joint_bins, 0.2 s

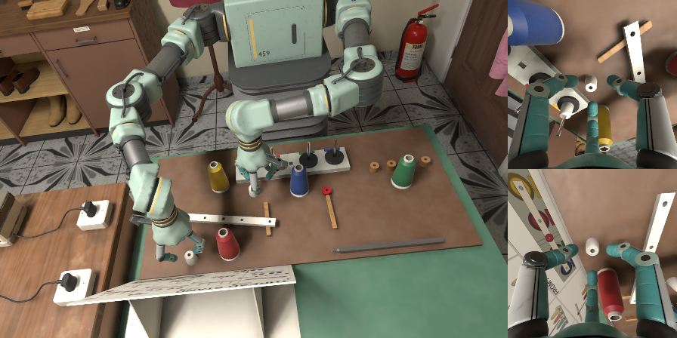R joints 89 33 -96 57 -119 101 38, 632 -312 80, -1 0 -100, -70 72 0, 50, tips 0 -33 147, 28 16 146, -29 17 147. L joints 90 -3 -95 84 -122 103 48, 454 -107 94, 0 1 -100, 99 -12 0, 50, tips 0 33 147, 29 -16 146, -28 -16 146. Torso joints 333. Base. Camera 1073 -63 878, -64 -5 -76, 6 99 -12

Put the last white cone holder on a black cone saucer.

128 128 128 128 128 128 128 89 128 128 128 128 128 128 128 128 128 125 123 127 129 126 127 135 90 128 128 128 128 128 128 128 128 128 128 128 128 128
